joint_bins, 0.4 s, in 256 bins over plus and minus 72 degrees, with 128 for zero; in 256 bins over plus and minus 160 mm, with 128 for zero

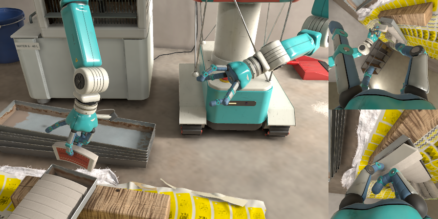R joints 72 65 -96 70 61 -41 65, 528 -522 200, 14 -30 -94, 94 -26 22, 18, tips 0 -6 124, -17 0 79, 0 25 125, -97 0 108. L joints 33 -1 -36 89 -137 37 126, 440 -149 341, 31 -87 -37, 2 40 -92, 71, tips 0 43 123, 93 0 111, 0 -42 123, -94 0 110. Torso joints 24. Camera 1181 -248 767, -83 -3 -55, -3 100 0

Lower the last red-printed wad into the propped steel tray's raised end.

128 127 128 125 129 128 126 5 128 128 128 128 128 128 128 128 128 128 128 128 128 128 128 128 128 128 128 144 128 128 128 128 128 128 128 128 128 128 128 128 128
